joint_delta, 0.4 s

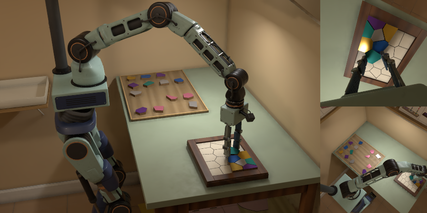R joints 27 61 -14 70 16 51 10, 533 -360 58, 0 -1 -100, -81 -59 1, 49. Torso joints 412. Base. Camera 39 -1551 907, 16 87 -47, 98 -20 -3

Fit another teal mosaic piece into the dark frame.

R500500500500500499500510 B500500500
